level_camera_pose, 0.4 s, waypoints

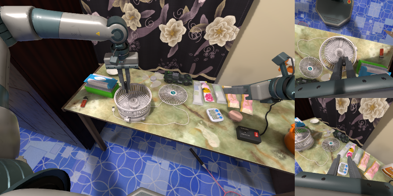R 346 400 402, -21 71 67, 95 0 30, 30. L -101 449 474, 0 100 0, -100 0 -6, 14. Base. Head 17 48. Camera 614, 0 75 66, 100 0 0
R586600350479571567595500530030 L475612368500600500400500494014 B500500500 E500500

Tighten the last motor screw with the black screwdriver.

R586600350478571567595499531030 L475612368500600500457500410000
